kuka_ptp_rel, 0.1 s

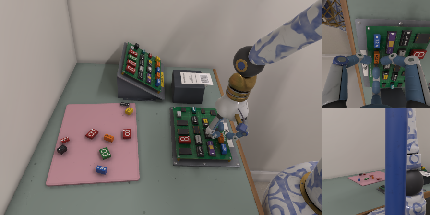R joints 6 7 -33 135 9 36 -18, 316 -187 45, 6 -1 -100, 88 -46 6, 22, tips 0 -19 133, 16 10 132, -17 10 133. Torso joints 483. Base. Camera 526 374 594, -3 -78 -63, -100 -1 6

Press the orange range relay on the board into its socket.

GRIP(21.7)
